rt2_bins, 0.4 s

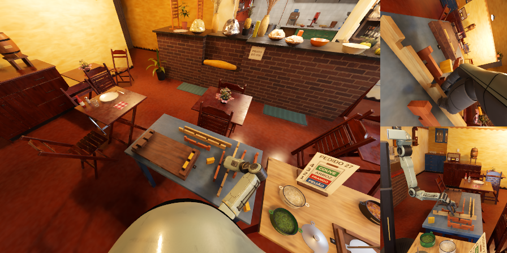R 492 -337 53, 38 -28 -88, 59 81 0, 7, tips 18 42 148, 28 69 151, 6 69 150, -14 49 74. Base. Head -7 46. Camera 110 -10 886, 69 -8 -72, -12 -99 0

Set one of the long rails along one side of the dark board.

0 137 160 176 128 129 102 255 128 128 128 128 127 128 128 128 128 128 129 126 128 128 128 128 128
